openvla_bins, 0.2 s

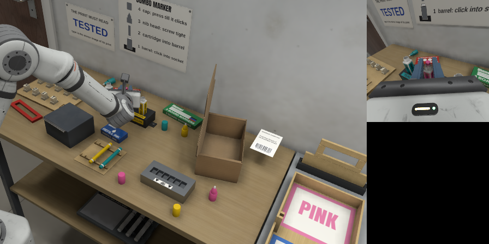R -204 -118 1243, -7 -42 91, 99 6 10, 21. Base. Camera 819, 9 -78 -63

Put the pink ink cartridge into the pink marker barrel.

127 128 128 129 128 128 48 128 128 128
